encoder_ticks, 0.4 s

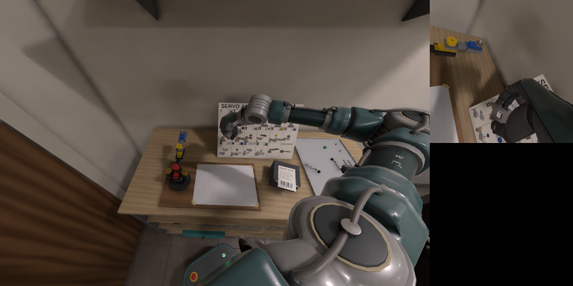R joints 73 86 -83 122 61 -52 35, 473 -310 219, 0 -4 -100, 99 17 0, 26, tips 15 27 124, 23 68 125, 6 68 126, -10 42 56, -22 41 51. Torso joints 770. Base. Head -29 50. Camera 119 -43 687, 56 -31 -77, -49 -87 0
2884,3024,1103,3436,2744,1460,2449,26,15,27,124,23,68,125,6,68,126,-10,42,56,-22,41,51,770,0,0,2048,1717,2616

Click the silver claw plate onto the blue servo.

2957,2846,1087,3297,2914,1463,2175,12,17,55,114,22,54,121,5,53,120,-11,42,56,-21,40,52,768,0,0,2048,1718,2616
